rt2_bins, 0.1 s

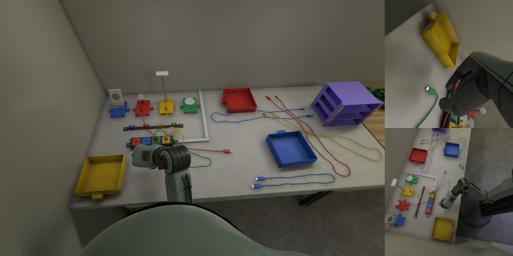R 494 34 65, 48 -16 -86, 37 93 4, 11, tips 20 34 149, 21 78 150, 8 52 89, -14 49 80. Base. Head -17 51. Camera 102 -22 720, 60 -18 -78, -29 -96 0

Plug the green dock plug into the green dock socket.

0 129 129 128 128 128 146 230 128 128 128 128 128 128 128 128 128 128 128 128 128 128 128 128 128
